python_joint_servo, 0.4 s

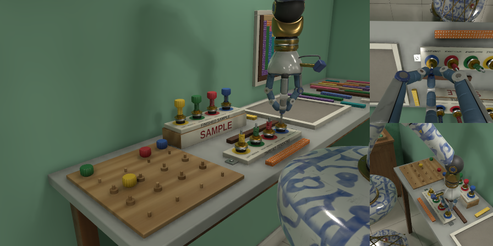R joints 13 29 -14 110 9 42 -104, 453 -182 82, 0 -1 -100, 32 95 -1, 10, tips 0 -12 146, 10 7 146, -12 7 146. Torso joints 529. Base. Camera -80 468 314, 80 -51 -32, -54 -84 -4
arm.servo_j([0.225, 0.499, -0.249, 1.921, 0.162, 0.741, -1.809])
arm.gripper.move(0.010)
arm.move_thumb(0.000, -0.012, 0.146)
arm.move_index(0.010, 0.007, 0.146)
arm.move_middle(-0.012, 0.007, 0.146)
torso.move(0.529)
base.move(0.000, 0.000, 0.000)

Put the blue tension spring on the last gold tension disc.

arm.servo_j([0.232, 0.519, -0.242, 1.931, 0.169, 0.710, -1.816])
arm.gripper.move(0.000)
arm.move_thumb(0.000, -0.008, 0.144)
arm.move_index(0.005, 0.005, 0.144)
arm.move_middle(-0.007, 0.004, 0.143)
